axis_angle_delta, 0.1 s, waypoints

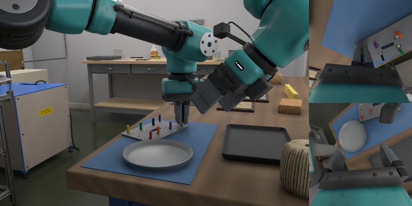R 703 -133 113, -13 67 -73, 98 -1 -18, 94. L 825 17 29, 0 0 -100, -70 71 0, 5. Camera 249 -349 224, 77 60 -22, 62 -79 -2

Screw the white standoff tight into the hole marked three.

right position: 0.0 0.0 -0.1; rotation: 0.75 0.09 -0.66 0.1
left position: 0.0 0.0 0.1; rotation: 0.00 0.00 -1.00 46.0; gripper: 0.4
